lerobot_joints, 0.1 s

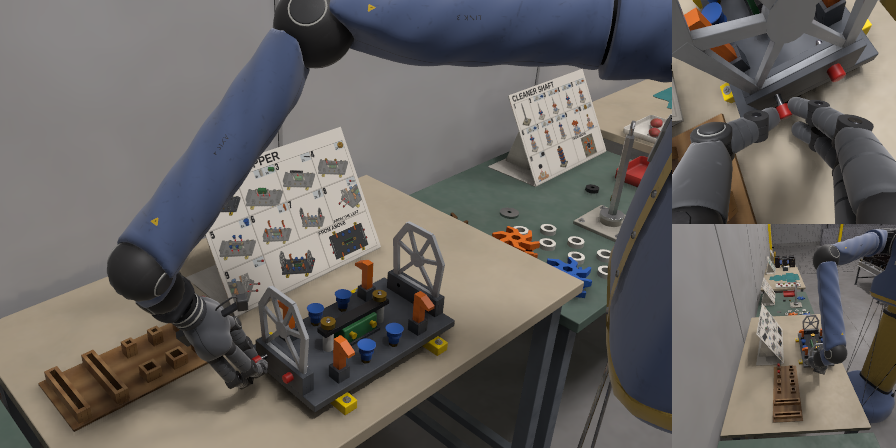R joints 91 -6 -139 70 -78 28 39, 724 -64 63, -32 -47 -82, -54 80 -24, 10, tips 0 -15 176, 15 13 179, -15 20 178. Torso joints 906. Base. Camera 273 826 919, 27 -82 -50, -95 -32 1
{"j1.pos": 91.4, "j2.pos": -5.7, "j3.pos": -139.0, "j4.pos": 70.1, "j5.pos": -78.0, "j6.pos": 28.2, "j7.pos": 38.7, "grip.pos": 6, "thumb_x.pos": 0.0, "thumb_y.pos": -15.4, "thumb_z.pos": 176.4, "index_x.pos": 15.2, "index_y.pos": 13.3, "index_z.pos": 178.7, "middle_x.pos": -15.2, "middle_y.pos": 20.4, "middle_z.pos": 177.7, "t1.pos": 905.8, "forward.pos": 0.0, "left.pos": 0.0, "turn_left.pos": 0.0}

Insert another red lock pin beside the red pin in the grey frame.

{"j1.pos": 91.4, "j2.pos": -5.4, "j3.pos": -139.0, "j4.pos": 70.3, "j5.pos": -77.9, "j6.pos": 28.1, "j7.pos": 38.8, "grip.pos": 0, "thumb_x.pos": 0.0, "thumb_y.pos": -6.8, "thumb_z.pos": 172.8, "index_x.pos": 15.2, "index_y.pos": -1.0, "index_z.pos": 172.6, "middle_x.pos": -15.2, "middle_y.pos": 20.2, "middle_z.pos": 177.6, "t1.pos": 905.7, "forward.pos": 0.0, "left.pos": 0.1, "turn_left.pos": 0.0}
